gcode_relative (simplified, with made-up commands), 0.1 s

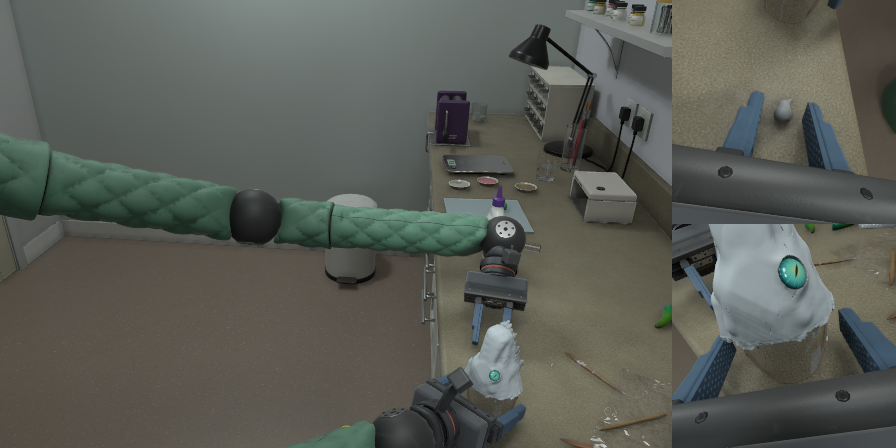R 912 517 40, 32 92 -21, 94 -33 0, 94. L 874 680 22, 14 -78 -60, -98 -18 0, 36. Camera 1028 -187 650, -43 80 -43, 88 47 0

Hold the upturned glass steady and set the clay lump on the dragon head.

T1 G91 G1 X0.5 Y1.2 Z-0.5
T2 G91 G1 X0.0 Y-0.8 Z-1.5 A-0.1 B0.0 C-0.3 S36.4
